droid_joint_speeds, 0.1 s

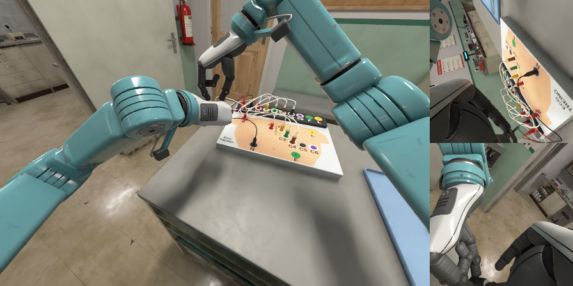R joints 106 9 -51 62 95 -95 -32, 564 0 224, 1 1 -100, 1 100 1, 11, tips 15 28 124, 15 65 125, 7 43 74. L joints 80 23 -53 125 37 -76 -27, 548 -1 176, 87 1 -50, -1 100 0, 1, tips 16 -35 124, 16 -56 126, 7 -45 63. Torso joints 194. Base. Head 0 43. Camera 201 0 391, 73 0 -68, 0 -100 0

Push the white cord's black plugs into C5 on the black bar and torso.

[-0.19, 0.07, -0.01, 0.17, -0.05, 0.12, 0.05, 0.88, 0.000, 0.000, 0.000, 0.000, 0.000, 0.000, 0.000, 0.000, 0.000, 0.00, 0.01, 0.00, 0.00, 0.00, 0.00, 0.00, 1.00, 0.000, 0.000, 0.000, 0.000, 0.000, 0.000, 0.000, 0.000, 0.000, 0.000, 0.000, 0.000, 0.00, 0.00, 0.00]
